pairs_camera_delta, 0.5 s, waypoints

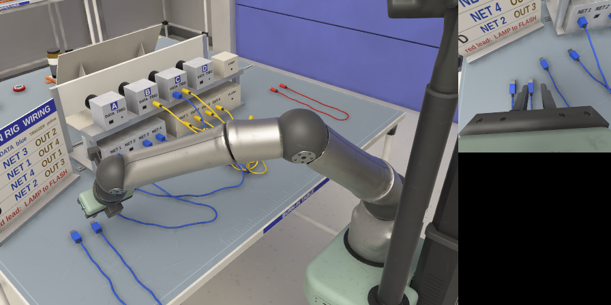R -306 135 1058, -38 41 83, 76 -36 53, 25. Base. Camera 752, -2 -84 -54

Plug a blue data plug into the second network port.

position x=-1 y=+14 z=-17 rotation rx=-0.1 ry=+0.7 rz=+0.4
